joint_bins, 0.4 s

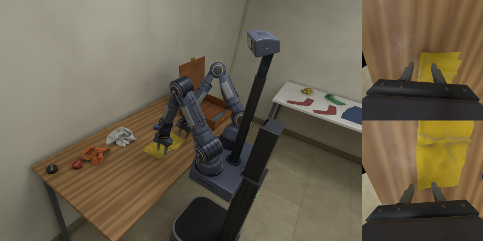R joints -26 45 -2 118 -42 28 -27, 376 -53 60, 7 0 -100, 100 0 7, 46. L joints -21 38 -19 123 -27 21 -58, 387 167 61, 6 1 -100, 100 1 6, 46. Torso joints 592. Base. Camera -261 1013 1006, 44 -71 -55, -80 -59 11

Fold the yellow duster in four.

129 139 119 129 125 114 137 107 138 141 130 124 127 117 125 106 128 128 128 128
